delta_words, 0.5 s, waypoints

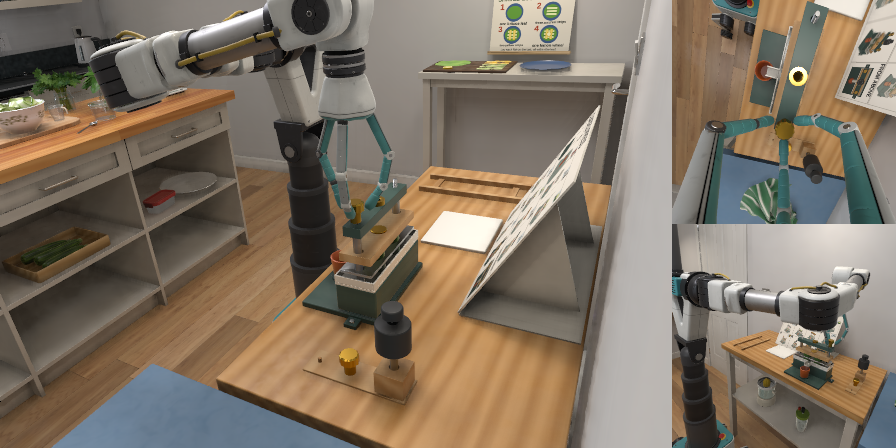R 3 329 724, 0 100 0, 72 0 -69, 35, tips 0 -24 200, 20 12 200, -21 12 199. Base. Camera 539, -3 44 89, 100 8 0

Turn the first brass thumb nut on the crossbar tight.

R right 0 ccw 9 close 6t500506500i495497500m504498501 B500500500
